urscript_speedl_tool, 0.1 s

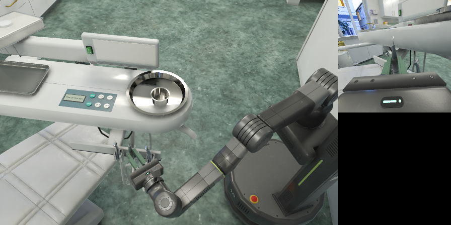R -114 824 486, -58 0 81, 81 0 58, 16. Camera 1663, 2 77 64, 100 -2 0

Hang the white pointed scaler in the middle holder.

speedl(in_tool([-0.053, 0.001, 0.000, 0.00, 0.00, 0.00]), a=5)
rq_move(255)
